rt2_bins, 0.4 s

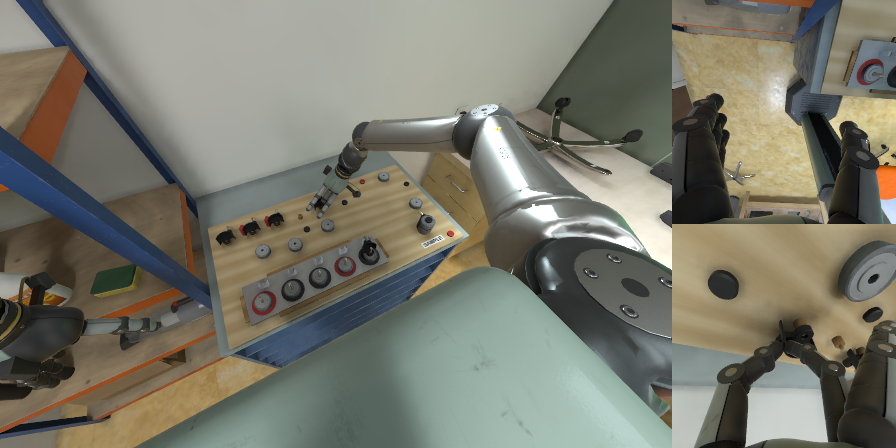R 664 -251 907, 24 34 -91, -62 78 13, 0, tips 0 -9 145, 23 99 133, 0 8 147, -23 102 130. L 347 313 1105, 0 0 -100, 0 -100 0, 126, tips 0 76 145, 23 -74 147, 0 -74 147, -23 -74 147. Base. Camera 121 -32 1550, 52 -25 -81, -43 -90 0

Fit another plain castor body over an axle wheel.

0 110 137 154 128 128 128 255 128 144 117 128 120 134 128 105 110 128 121 134 128 128 128 128 128 128 0 128 128 128 128 128 128 128 128 128 128 128 128 128 128 128
